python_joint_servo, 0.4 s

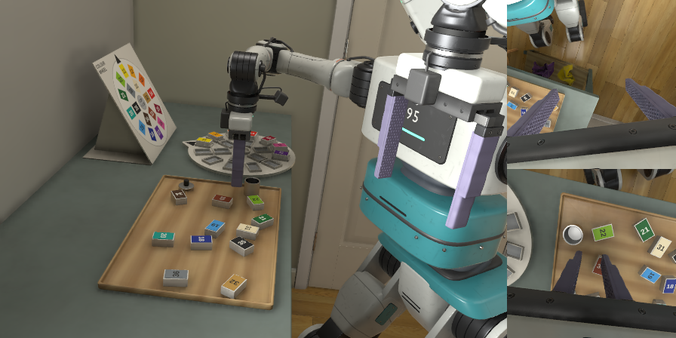R joints 89 70 -81 127 -85 97 -97, 350 -286 70, -1 0 -100, 43 90 -1, 37. L joints 141 52 -99 113 -49 106 -115, 319 222 285, 0 0 -100, 0 100 0, 128. Torso joints 268. Base. Camera 760 633 551, -40 -82 -41, -91 40 8
right.servo_j([1.554, 1.219, -1.421, 2.217, -1.487, 1.689, -1.696])
right.gripper.move(0.037)
left.servo_j([2.454, 0.910, -1.732, 1.979, -0.852, 1.843, -2.013])
left.gripper.move(0.128)
torso.move(0.268)
base.move(0.000, 0.000, 0.000)

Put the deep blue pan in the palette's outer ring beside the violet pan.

right.servo_j([1.579, 0.890, -1.462, 1.978, -1.522, 1.674, -1.690])
left.servo_j([2.455, 0.911, -1.733, 1.979, -0.852, 1.843, -2.015])
